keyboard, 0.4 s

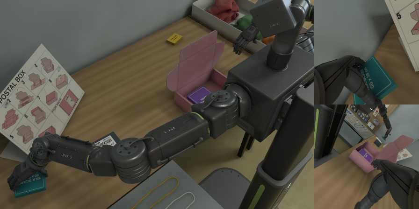R 439 934 1207, -2 100 -3, -75 -4 -67, 81, tips 13 -30 91, 17 109 91, 3 109 92, -11 110 89, -26 104 71. L -427 965 526, -3 100 -1, 96 3 28, 81, tips 13 14 101, 17 -94 102, 3 -93 104, -11 -93 100, -23 -86 87. Base. Camera 1076, 1 74 67, 100 -1 0

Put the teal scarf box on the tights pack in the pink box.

L> x1 ring 1 1 1
